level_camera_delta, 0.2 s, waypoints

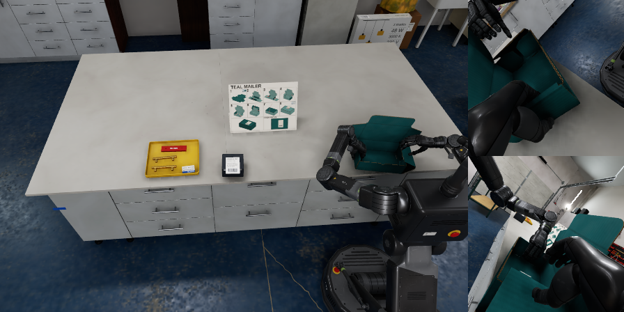R 951 1336 1177, -58 81 10, -80 -59 14, 53, tips 15 13 124, 21 81 125, 4 81 125, -12 82 122, -28 84 109. L 709 1443 1211, 0 100 1, -99 0 13, 3, tips 16 -39 122, 19 -57 124, 5 -57 124, -12 -58 120, -27 -60 108. Base. Camera 1466, 0 76 65, 100 0 0

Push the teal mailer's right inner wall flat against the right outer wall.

R518500499503503521501t500500500i500500500m500500500r500500500l500499500 L501511500499500501497t504468483i500517493m499508496r500502499l500500500 B500500500
